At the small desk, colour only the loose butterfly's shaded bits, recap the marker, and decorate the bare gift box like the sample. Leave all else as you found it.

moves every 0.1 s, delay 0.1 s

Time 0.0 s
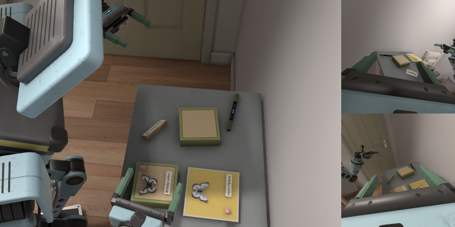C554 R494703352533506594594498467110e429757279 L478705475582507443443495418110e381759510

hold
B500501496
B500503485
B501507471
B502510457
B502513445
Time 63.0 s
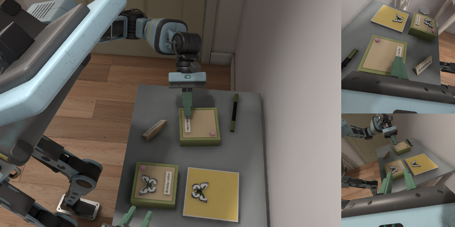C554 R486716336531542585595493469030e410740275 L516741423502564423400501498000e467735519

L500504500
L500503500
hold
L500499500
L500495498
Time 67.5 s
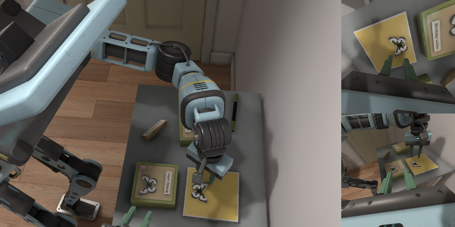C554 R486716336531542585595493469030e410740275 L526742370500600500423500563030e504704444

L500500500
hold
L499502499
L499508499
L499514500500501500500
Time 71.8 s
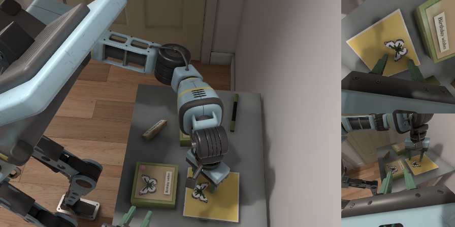C554 R487716336531542585595493469030e410740275 L526748370502600500434501575055e504706444

L496500496500518500500
L496499496500518500500
L496500497500518500500
L495500497500518500500
L495499497500517500500
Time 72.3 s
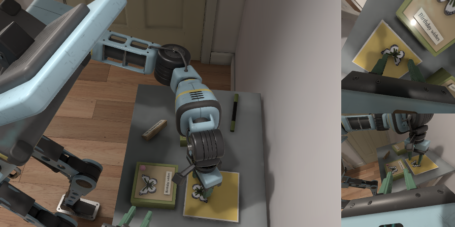C554 R486716336531542585595493469030e410740275 L523748368501600500463501593055e503705443

L496499496500517500500
L496499496500518500500
L496500496501518500500
L496500497501517500500
L496500497500515500500
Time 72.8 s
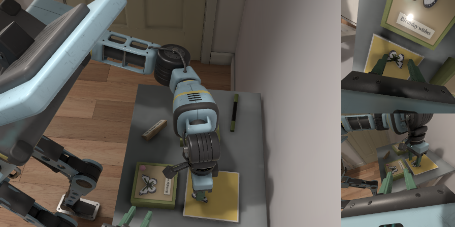C554 R486716336531542585595493469030e410740275 L521748366502600500496500600055e503705441

L496499497500513500500
L498500498500507500500
hold
hold
hold
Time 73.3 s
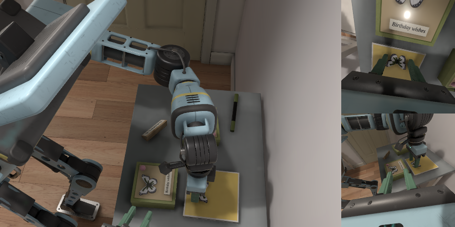C554 R486716336531542585595493469030e410740275 L519748364502600500514499599055e503704440

L500504500
L501507499500499501500
L501508500
L500506500
L500504500
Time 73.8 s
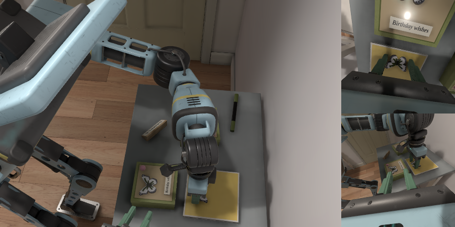C554 R486716336531542585595493469030e410740275 L520751364501600500513500599055e503705440

hold
L500501500500500500483
hold
hold
hold
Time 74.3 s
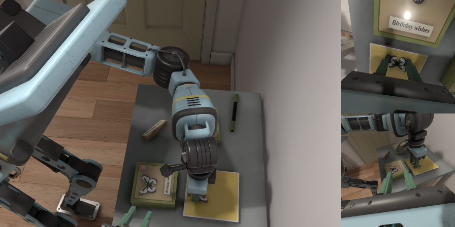C554 R486716336531542585595493469030e410740275 L520751364501600500513500599043e503706440

L500501500500500500496
hold
hold
hold
hold
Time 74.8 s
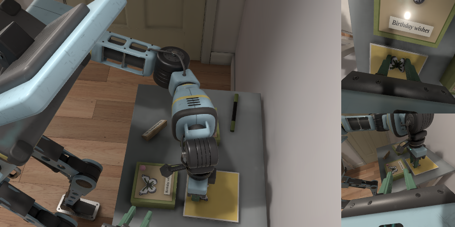C554 R486716336531542585595493469030e410740275 L520751364501600500513500599038e503706440

L500499500500500500504
L500498500
L500496500
L500492500
L501486503500499500500
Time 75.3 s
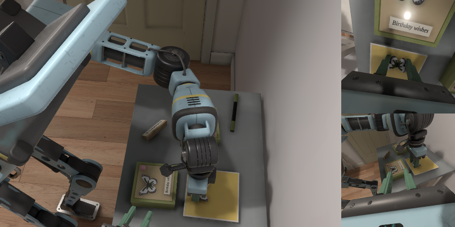C554 R486716336531542585595493469030e410740275 L520750364501600500513500599042e503705440

L501481508
L502479521500498500500
L503479535500497500500
L504480544500497500500e507485543
L505483547500497501500e505483545
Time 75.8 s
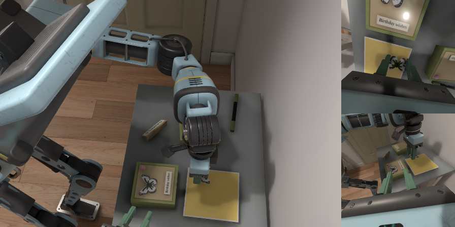C554 R486716336531541585595493469030e410740275 L521740376501600500509500600042e505701448

L504489548500497501500
L504496550500497501500
L505499551501496500500
L504500550501496500500
L504500547500497500500
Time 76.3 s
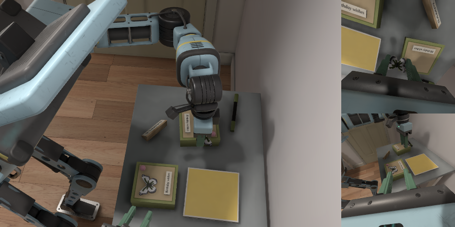C554 R486716336531542585595493469030e410740275 L524736402501600500503500600042e505698474

L504500544500497501500
L503500534
L502500523501499500500
L501500511
L501500504
